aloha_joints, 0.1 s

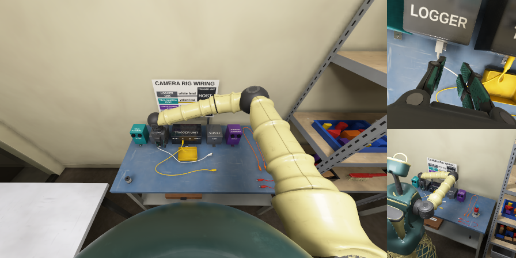R joints 92 7 70 95 -97 -67 94, 672 217 89, 11 6 -99, -7 -100 -6, 36. Torso joints 731. Base. Camera 132 2 781, 70 0 -72, 0 -100 0
[1.598, 0.115, 1.226, 1.650, -1.687, -1.167, 1.641, 0.32, 0.731, 0.000, 0.000, 0.000]

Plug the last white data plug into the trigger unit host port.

[1.618, 0.255, 1.193, 1.875, -1.974, -1.069, 1.984, 0.32, 0.732, 0.000, 0.000, 0.000]
